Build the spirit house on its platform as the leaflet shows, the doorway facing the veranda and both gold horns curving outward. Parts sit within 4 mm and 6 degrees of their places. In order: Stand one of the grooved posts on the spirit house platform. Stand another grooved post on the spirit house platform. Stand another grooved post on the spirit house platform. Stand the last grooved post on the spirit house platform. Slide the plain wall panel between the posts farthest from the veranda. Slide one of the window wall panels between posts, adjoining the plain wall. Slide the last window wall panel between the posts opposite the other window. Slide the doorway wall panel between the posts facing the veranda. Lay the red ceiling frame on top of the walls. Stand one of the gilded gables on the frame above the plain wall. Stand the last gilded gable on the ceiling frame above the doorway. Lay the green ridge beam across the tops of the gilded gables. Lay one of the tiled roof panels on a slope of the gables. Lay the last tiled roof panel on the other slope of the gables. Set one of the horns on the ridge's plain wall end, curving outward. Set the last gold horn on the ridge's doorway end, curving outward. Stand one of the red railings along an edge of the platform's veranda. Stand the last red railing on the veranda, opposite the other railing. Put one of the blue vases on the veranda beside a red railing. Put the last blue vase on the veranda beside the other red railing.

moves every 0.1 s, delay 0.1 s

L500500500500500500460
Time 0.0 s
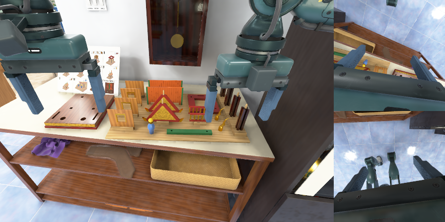C534 R539554321500600500600500505110e606511289 L454546314500600499400500495110e394504274 E497534

L500506503501497500460
L499516507502493500460
L498527511502488500460
L498534513503485500460
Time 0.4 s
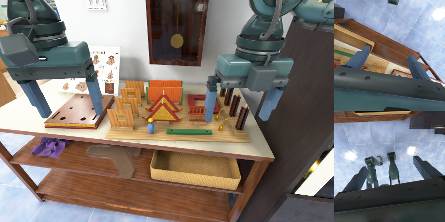C534 R539554321500600500600500505110e606511289 L454552317500600501401500485081e393506275 E497534

L498540516504482501464e499508506
L497544518505481502500e501508508
L497544518505480502500e503509510
L497542516504481501500e504510511
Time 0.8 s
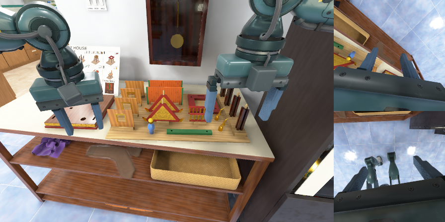C534 R539554321500600500600500505110e606511289 L453570324496600507409499459046e393510279 E497534

L498536514504484501500
L498531512504486502500
L498521508502491501500
L499509504501496500500
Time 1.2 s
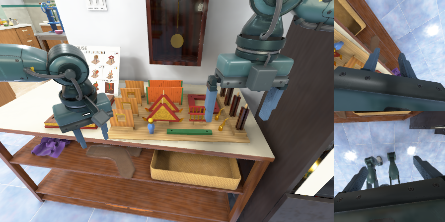C534 R539554321500600500600500505110e606511289 L452583329492599510419499442045e395513283 E497534

hold
hold
hold
hold
R500498500 L500498500
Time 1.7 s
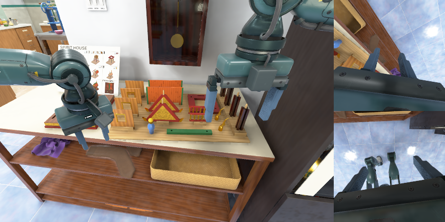C534 R539554321500600500600500505110e606511289 L452583329493599510419500441045e395514283 E497534

R500494500e500493500 L500494500e501492500
R500487500e500486500 L500487500e501485500
R500481500e500481500 L500480500e500480500
R500476500e500479500 L500476500e500479500
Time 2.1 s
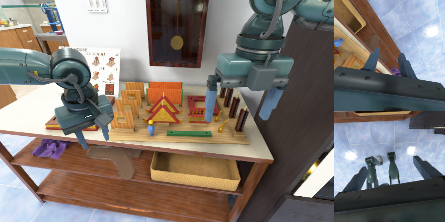C534 R539554321500600500600500505110e606511289 L452583329493599510419500441045e395513283 E497534

R500474500e499477500 L500474500e500477500
R500475500e499477500 L500475500e500477500
R500477500e500477500 L500477500e500478500
R500478500e500478500 L500479500e500478500
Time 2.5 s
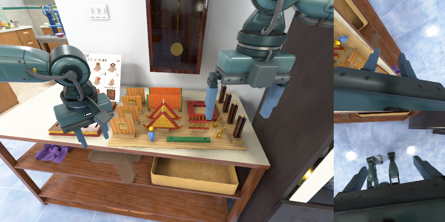C534 R539553321500600500600500505110e606511289 L452582329493599510419500441045e395513283 E497534

R500479500e500478500 L500480500e500479500
R500479500e500479500 L500479500e500479500
R500479500e500479500 L500478500e500479500
R500479500e500479500 L500479500e500479500
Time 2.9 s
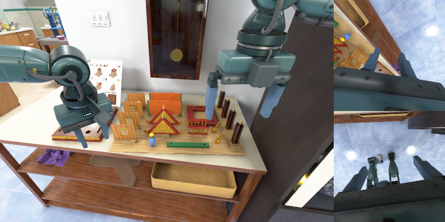C534 R539553321500600500600500505110e606511289 L452582329493599510419500441045e395513283 E497534

R500479500e500479500 L500479500e500478500
R500479500e500478500 L500479500e500478500
R500479500e500478500 L500478500e500478500
R500479500e500478500 L500479500e500479500
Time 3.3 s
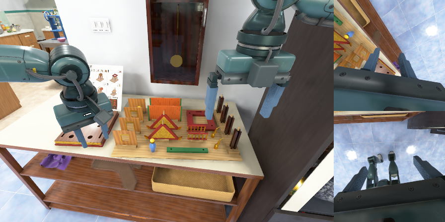C534 R539553321500600500600500505110e606511289 L452582329493599510419500441045e395513283 E497534

R500481500e500480500 L500481500e500479501
R500486500e501482501 L500486500e500482502
R500493500e501490500 Le500489502
L500499500
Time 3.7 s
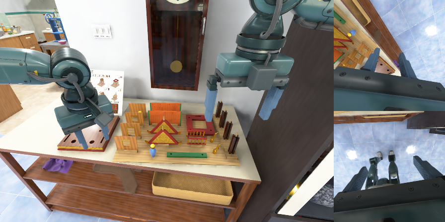C534 R539555321500600500600500505110e606511289 L452584329493599510419500441045e395514283 E497534

hold
L500498500
hold
hold
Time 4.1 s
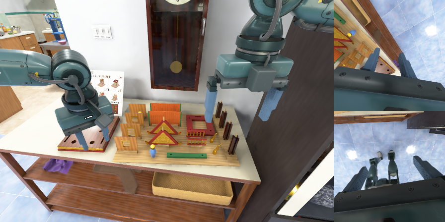C534 R539555321500600500600500505110e606511289 L452584329493599510419500441045e395513283 E497534

B502501494
B507503482
B513505465
B519507450
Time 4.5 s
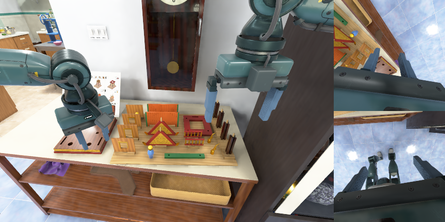C534 R539554321500600500600500505110e606511290 L452583329493599511419500441045e396513283 E497534

B524508438
B527510431
B527510428
B526509430
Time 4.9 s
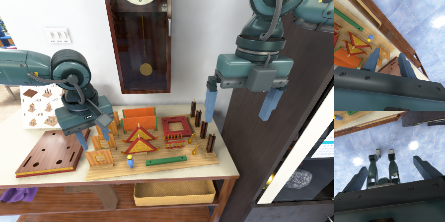C534 R539555321500600500600500505110e606511289 L452584329493599510419500441045e396513283 E497534

B524508437
B520507447
B515506461
B508503478
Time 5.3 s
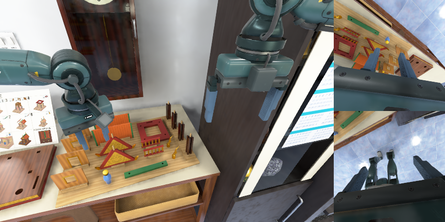C534 R539555321500600500600500505110e606511289 L452584329493599510419500441045e395513283 E497534

B503502490
B503504486
B508508471
B514513454
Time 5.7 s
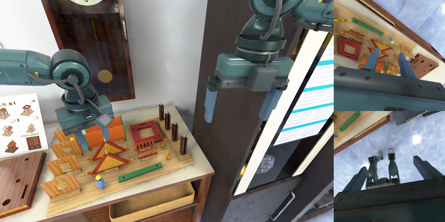C534 R539554321500600500600500505110e606511290 L452583329493599511419500441045e395513284 E497534

B518517441
B520519433
B521520429
B521519429
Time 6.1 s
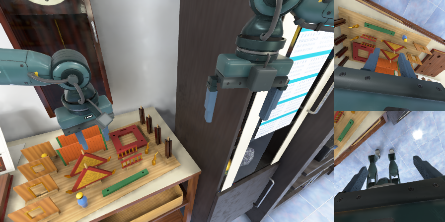C534 R539554321500600500600500505110e606511289 L452583329493599510419500441045e396513283 E497534

B520518434
B517516444
B513512457
B508507472
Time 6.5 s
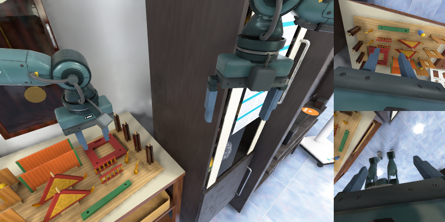C534 R539555321500600500600500505110e606511289 L452584329493599510419500441045e396513283 E497534

B503503487
B501504489
B503509477
B506516459
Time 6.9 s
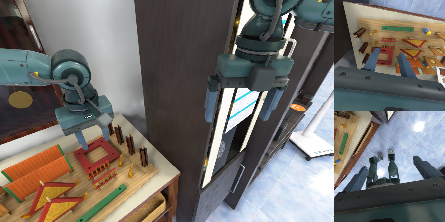C534 R539554321500600500600500505110e606511289 L452583329493599510419500441045e395513283 E497534

B509521444
B510525434
B511527429
B512527429
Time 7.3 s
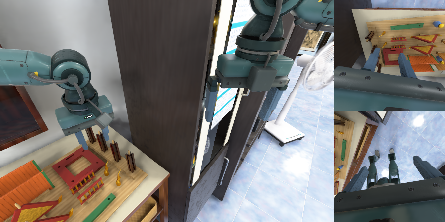C534 R539554321500600500600500505110e606511289 L452583329493599510419500441045e395513283 E497534

B511525432
B510522440
B507517452
B505512468
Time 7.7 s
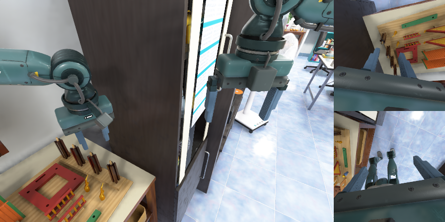C534 R539554321500600500600500505110e606511289 L452583329493599510419500441045e396513283 E497534

B502505485
hold
hold
hold
